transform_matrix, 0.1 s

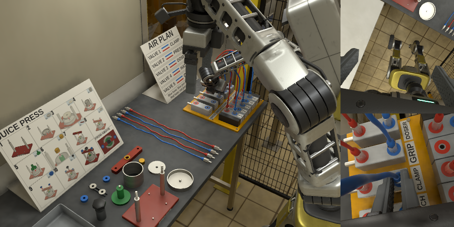R 444 -505 79, -15 -62 -77, -97 25 -1, 12. L 358 184 563, 0 0 -100, 0 -100 0, 110. Base. Camera 183 828 952, 28 -75 -60, -93 -36 0
right matrix: -0.196 -0.969 -0.151 0.444 -0.744 0.247 -0.621 -0.505 0.639 -0.009 -0.769 0.079; gripper: 0.012
left matrix: 1.000 0.001 0.003 0.358 0.001 -1.000 -0.002 0.184 0.003 0.002 -1.000 0.563; gripper: 0.110
base: 0.000 0.000 0.000

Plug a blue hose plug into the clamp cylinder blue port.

right matrix: -0.192 -0.970 -0.148 0.444 -0.759 0.243 -0.604 -0.506 0.622 -0.003 -0.783 0.071; gripper: 0.000
left matrix: 1.000 0.001 0.000 0.361 0.001 -1.000 0.000 0.182 0.000 0.000 -1.000 0.563
